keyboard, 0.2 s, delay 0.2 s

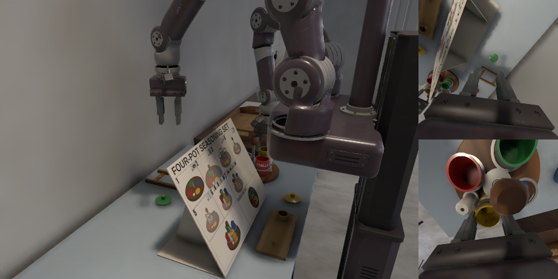R 234 497 1147, 0 100 0, -84 0 53, 53. L -111 273 843, 1 100 0, -100 1 4, 38. Base. Camera 582, 0 37 93, 100 -1 0

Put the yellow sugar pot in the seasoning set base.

R> x4
